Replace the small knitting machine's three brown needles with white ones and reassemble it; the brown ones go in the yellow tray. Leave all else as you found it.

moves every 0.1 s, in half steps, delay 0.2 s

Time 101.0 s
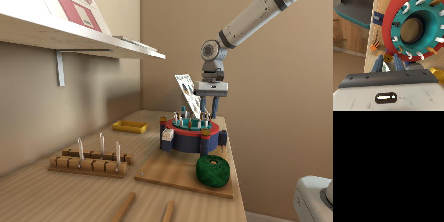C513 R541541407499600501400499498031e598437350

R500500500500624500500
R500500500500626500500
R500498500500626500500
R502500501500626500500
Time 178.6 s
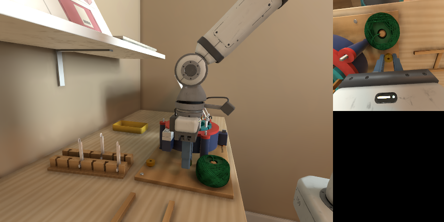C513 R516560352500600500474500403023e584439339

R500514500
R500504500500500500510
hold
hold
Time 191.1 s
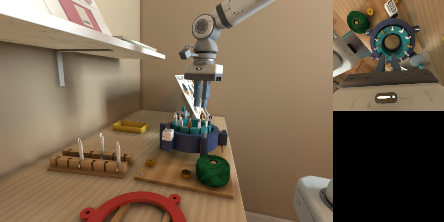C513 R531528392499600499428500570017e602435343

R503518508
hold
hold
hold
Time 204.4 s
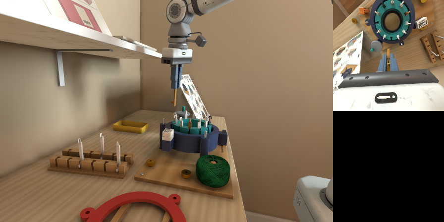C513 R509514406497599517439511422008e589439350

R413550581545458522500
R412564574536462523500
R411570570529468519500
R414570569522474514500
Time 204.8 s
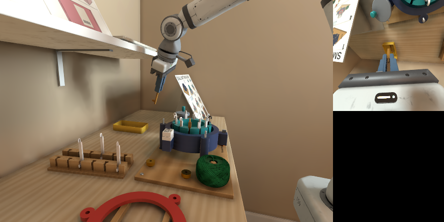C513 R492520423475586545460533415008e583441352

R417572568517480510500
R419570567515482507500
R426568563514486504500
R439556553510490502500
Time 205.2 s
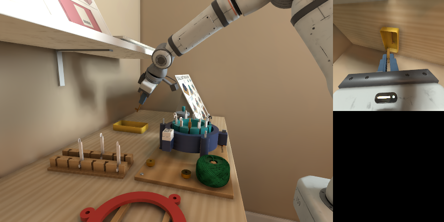C513 R474534436460576551471542414008e570449361

R453542540505492502500
R474524523504494502500
R489514510
R497504503
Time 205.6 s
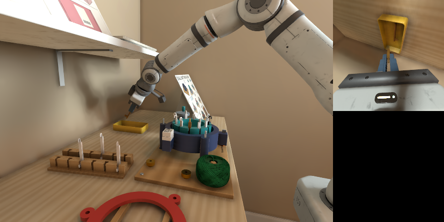C513 R462545446455572552477547415008e559460370

hold
hold
hold
hold
R500512500
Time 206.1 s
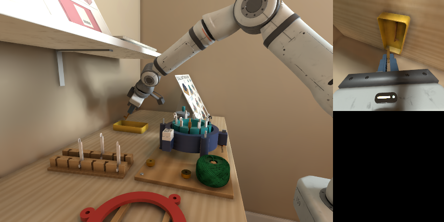C513 R461546447455572553477548415008e557462371

R502526501
R504540502
R504542502
R504536502500502500500
R507526503500504496500
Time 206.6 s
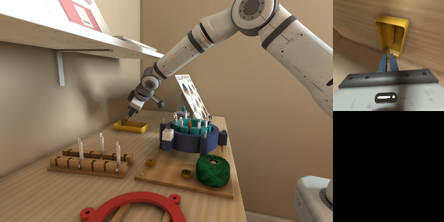C513 R462550447455572553477548415008e556464372

R516518503498508486500
R526518501495514478500
R531526503490518469500
R531530505490518465500
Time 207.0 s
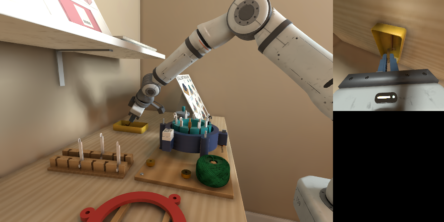C513 R463556448459574554477548416008e554466373

R524528504492516470500
R516522503494510480507
R508516501494506489500
hold
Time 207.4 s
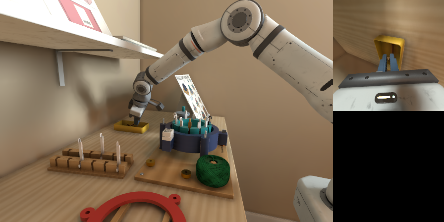C513 R469560449481583553476549416009e550471374

hold
hold
hold
hold
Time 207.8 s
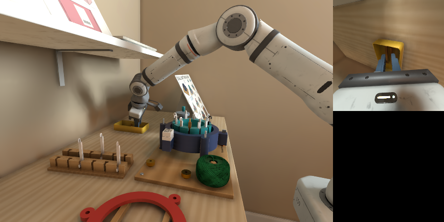C513 R470563449487585552477548416016e548473375

R503494499500498500500
R505488494499496502500
R516474483498492504500
R526460472495486506500
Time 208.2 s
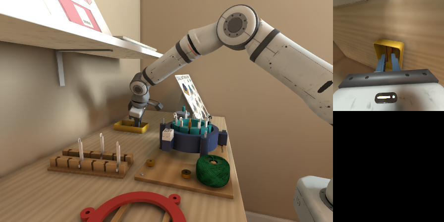C513 R470562449486585551477548415016e548473375

R541440457491478509500
R552428442488472512500
R560420430486466511500
R562422425485462509500
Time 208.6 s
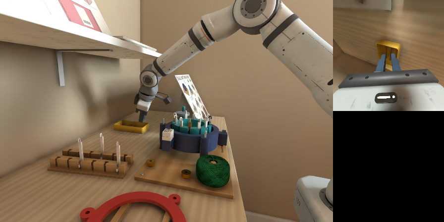C513 R476553442476586546485543411016e557462371

R562428416486456502500
R563436408486450498500
R565446400486446492500
R566454394487442485500
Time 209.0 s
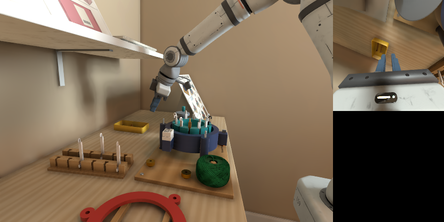C513 R490537426462588528510534407016e576446362

R565462389489436480500
R566468387491432476500
R566484387494426469500
R564498388501422463500
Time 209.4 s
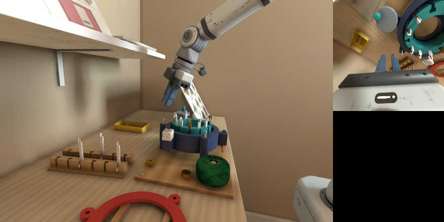C513 R504528404464593506551525418016e591438351

R556510405508428462500
R545514424511440466500
R534514445510454474500
R523512460508466482500
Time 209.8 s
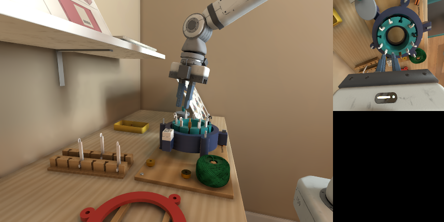C513 R516528383488599497589509454016e597436344

R515508476505480489500
R505506489502492495500
R501504498501498498500
hold
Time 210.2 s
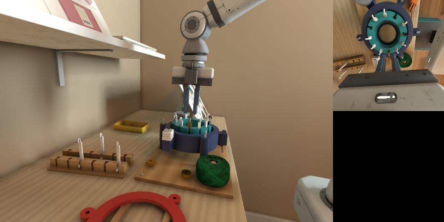C513 R521530376499600501597501474016e598435341

hold
hold
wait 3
R500508500
R500518500
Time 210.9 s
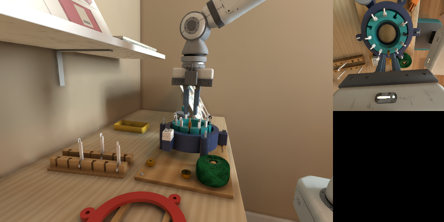C513 R521531376500600501597500475016e598435341

R500532500
R500540500
R500534500
R500524500
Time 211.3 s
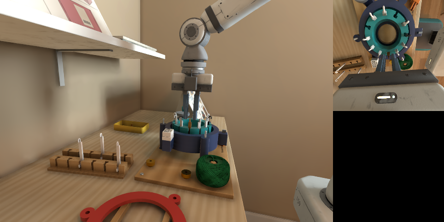C513 R520536376500600501597500475016e596436342

R500512500
hold
R500500500
R500500500500500500497
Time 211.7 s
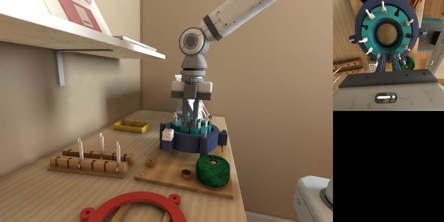C513 R520540376500600501597500475016e594436343

hold
hold
hold
R502498501500500500497
hold
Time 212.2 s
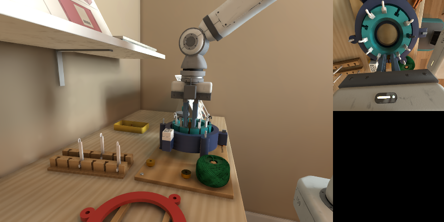C513 R520540376500600501597500475013e594436343

R500500500500500500497
hold
hold
hold
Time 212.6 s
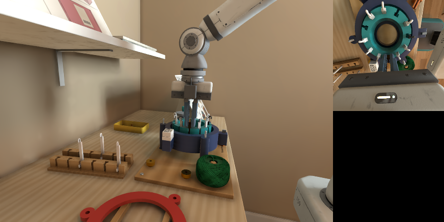C513 R520540376500600501597500475008e594436343

R500486500
R500466500
R500434500
R499408502
R493394506497504503500
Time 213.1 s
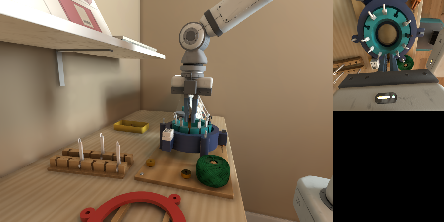C513 R520535376500600501597500475008e595436342

R484398515495512506500
R465420535488526512500
R447448555482538520500
R435488576480548526500
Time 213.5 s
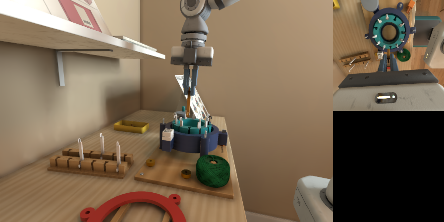C513 R518515378497600499595503469008e601435340

R430520587483556528500
R427546594485560528500
R427560599489560528500
R428564601493560530500
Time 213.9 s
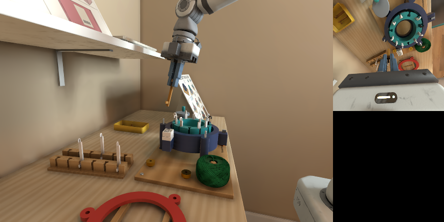C513 R505513394477597490577512437008e594437347

R430562602495562531500
R430562602498564530500
R431564605502564529500
R431562605504560526500
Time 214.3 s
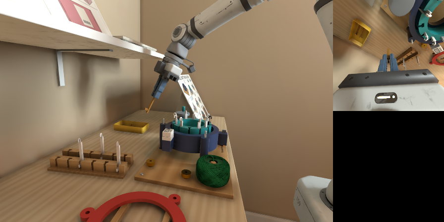C513 R490525414455589499540519411008e584442358

R433556606505556522500
R432550603505550513500
R432546597506542507500
R441538581503532503500
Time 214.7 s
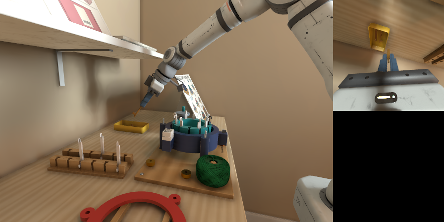C513 R475537436445581521498524403008e574450368

R455528561503524503500
R475516535502514501500
R486510516502506501500
R496504505
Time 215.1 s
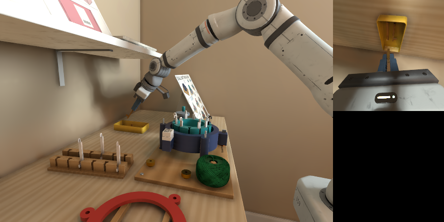C513 R464544451449579534477525406008e561462377

hold
hold
hold
hold
R502512501500502500500
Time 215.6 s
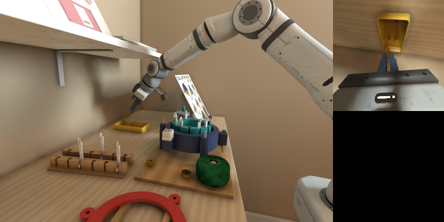C513 R463545452449579535475525406008e560464378

R504526502
R504540502
R504544502
R504538502499500497500
R506528501498502495500
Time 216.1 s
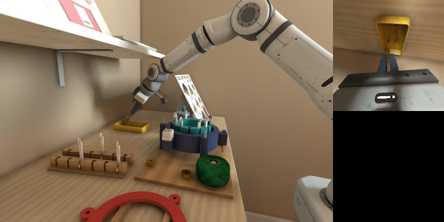C513 R464550452450579535475525407008e559466379

R516522498496504485500
R528522497492506474500
R534532498490508465500
R533536500489510462500
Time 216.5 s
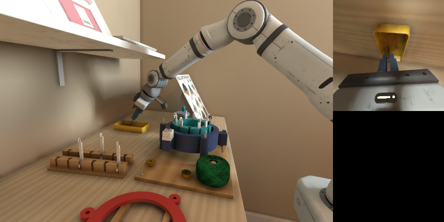C513 R465556453454582535475525407008e557468380

R524534500491510467500
R515524500495506478507
R506514501497502488500
hold
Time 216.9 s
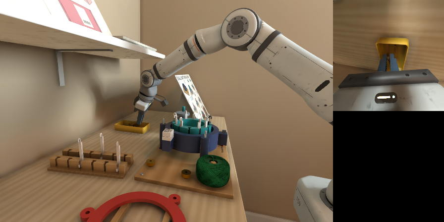C513 R471561453476592531474525407009e553473382

R500502500
hold
hold
hold
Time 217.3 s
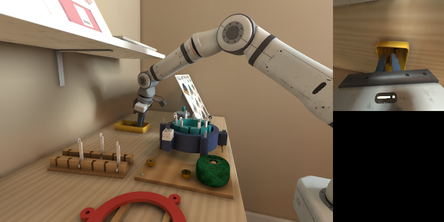C513 R472563453481593530475525407016e551475382

R500492500
R501486498501498498504
R500482491504492495500
R502480481510484493500
R502474466518472490500
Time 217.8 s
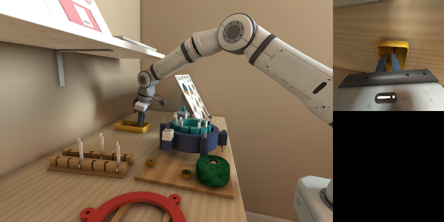C513 R472562453481593530475526406019e552475382

R504464453526462486500
R502452437536448483500
R499444425541434481500
R495438408544424476500
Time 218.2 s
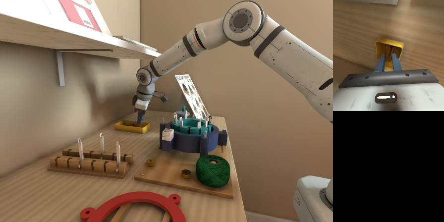C513 R473557446481591538495538408020e554468376

R490438397546418470500
R486444390545416463500
R483450387545420454500
R477458386548428452500
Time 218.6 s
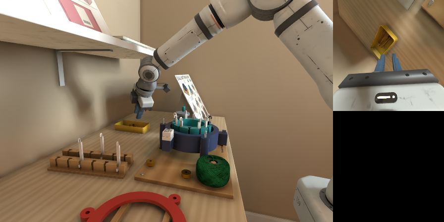C513 R472545428471580553546560435020e561454360

R473464385550436452500
R470478388545454454500
R465494388538474456500
R460514390531498457500
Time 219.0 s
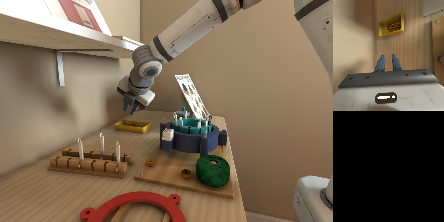C513 R468536404465570562586551491020e565448347

R460526394525514459500
R463534402519524463500
R465534412515528467500
R473526429513526475500
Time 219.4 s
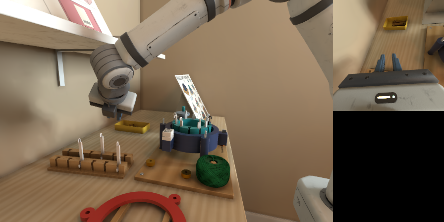C513 R460537382482562576597522506020e552456335

R481520445511520481500
R492512470508514488500
R496510485
hold
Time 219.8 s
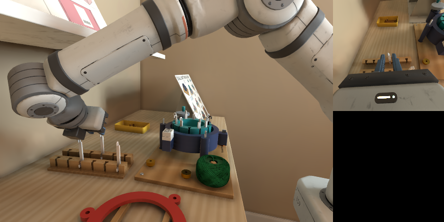C513 R455543366507556583599503490020e535475325

hold
R502500501500500500500
hold
hold
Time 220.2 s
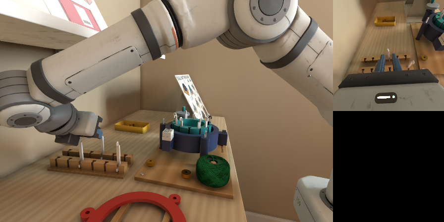C513 R454544364511554583599500487020e533478324

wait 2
R500504511
R500510524
R503518537500502500500
R507524543
R507522538
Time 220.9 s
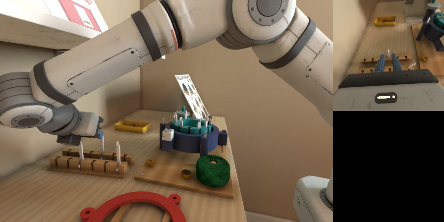C513 R454545366511554583599500487020e533478325

R505518528
R502508514
hold
hold
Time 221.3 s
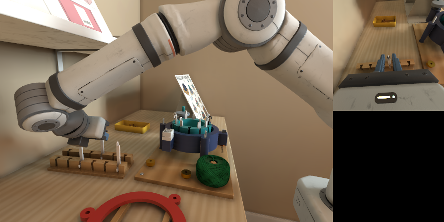C513 R455549374512554583599500486020e532479329

R500500500500500500480
hold
hold
hold
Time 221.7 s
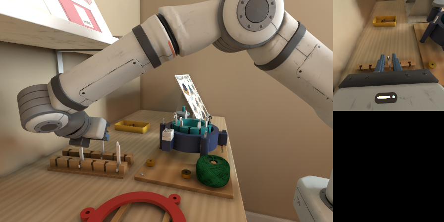C513 R455550374512554583599500486018e532479329

hold
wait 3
R500484500
R500466500
R505444498
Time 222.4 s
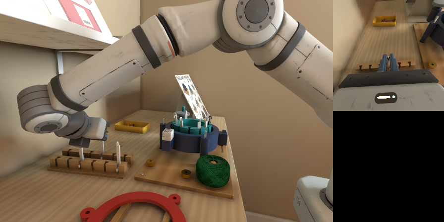C513 R455550374512554583599500486008e532479329

R517434497502498501500
R546430496508496501500
R573432494512494503500
R596430491512496503500
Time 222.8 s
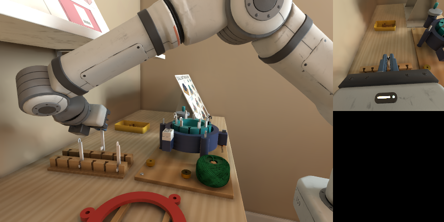C513 R456540374511554583599501486008e535474329

R607426491510498502500
R613426498
R617430502500506500500
R619436508495510498500
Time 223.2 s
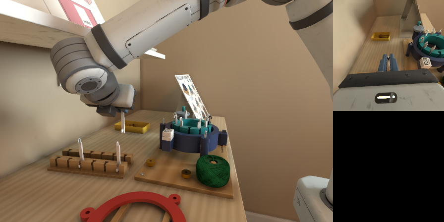C513 R474526373507547588599504490008e552456328

R622444511490514498500
R627464516487516499500
R624490517486518498500
R599524514488516497500
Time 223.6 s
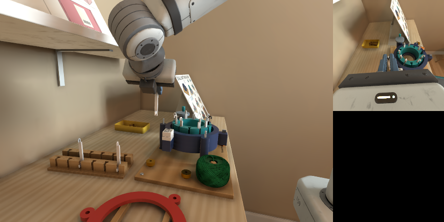C513 R499513374511550586599503485008e575442330

R566550510490512498500
R532554506
R513542501
R503524499
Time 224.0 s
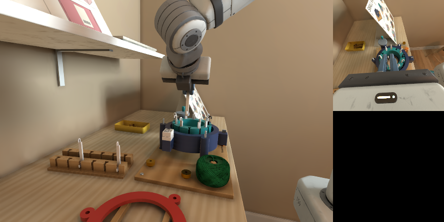C513 R519516378520556580597501476008e588438332

hold
hold
hold
hold
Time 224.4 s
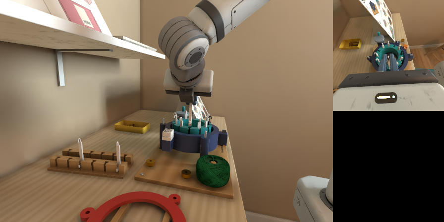C513 R521522378521557580597500475008e586438332

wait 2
R499500502
R499504502500502500500
R499506502
R500508500
R502508501
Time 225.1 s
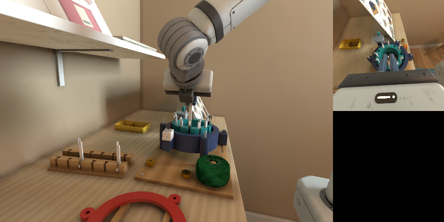C513 R521522378521557579597500474008e586438332

R502508501
R500508500
R500510500
R500510500
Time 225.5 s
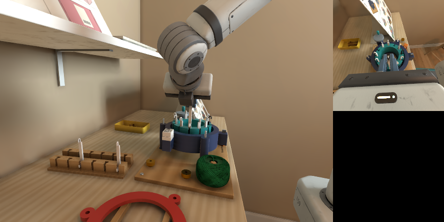C513 R521524378521557579597500474008e585439332

R500510500
hold
R500504500
hold
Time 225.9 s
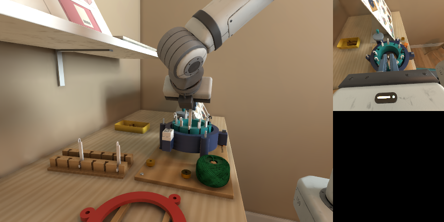C513 R521526378521557579597500474008e583439332

R500500500
hold
R500506500
R500518500
R500534500
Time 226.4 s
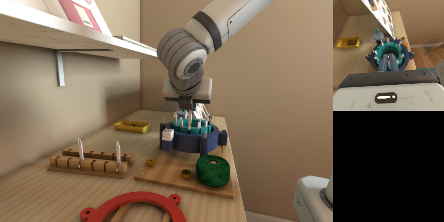C513 R521526378521557579597500474008e583439332

R500546500
R500548500
R500538500
R501522498
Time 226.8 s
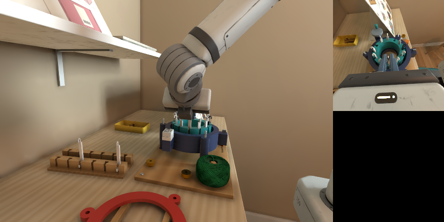C513 R521534378521557579597500474008e579440332

hold
R502502501500500500510
R502500501500500500507
hold
